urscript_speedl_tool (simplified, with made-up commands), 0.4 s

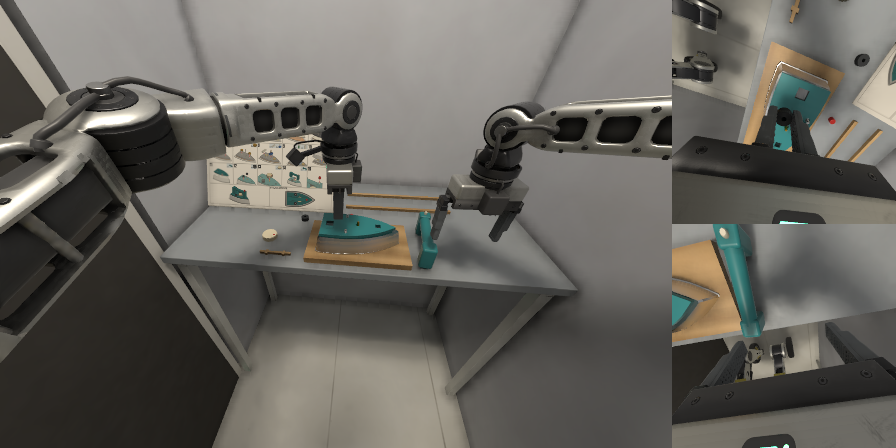R 265 298 351, 0 100 0, 100 0 -6, 110. L 5 288 421, -1 100 0, -3 0 100, 20. Base. Camera 412, 0 61 79, 100 0 0

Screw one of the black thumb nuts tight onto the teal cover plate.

right: speedl(in_tool([0.000, 0.000, 0.000, 0.00, 0.00, 0.00]), a=5)
right: rq_move(1)
left: speedl(in_tool([-0.039, -0.023, 0.016, 0.00, -0.01, -0.11]), a=5)
left: rq_move(219)
set_base([0.000, 0.000, 0.000])
